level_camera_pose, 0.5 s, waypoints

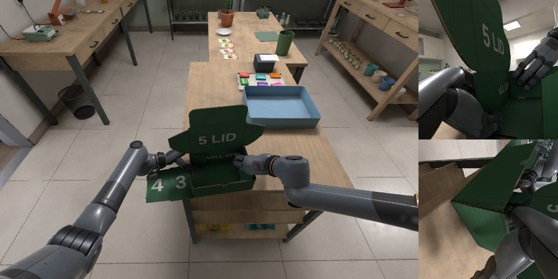R 165 606 419, 18 66 73, -98 20 6, 85, tips 17 0 125, 29 102 125, 6 101 124, -17 98 121. L -40 641 446, 81 58 -7, -50 62 -60, 26, tips 25 -34 120, 26 -77 125, 6 -76 125, -15 -70 121. Base. Head 0 49. Camera 1439, 0 75 66, 100 0 0
R541652355518566573402520506085t500500500i500500500m500500500r500500500 L490660361581558493450562440026t500500500i500500500m500500500r500500500 B500500500 E500500

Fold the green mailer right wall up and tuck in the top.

R540654356513571570402517501079t500503500i500496501m500497500r500498500 L490663361581559493450562440043t491517504i499503500r500499500
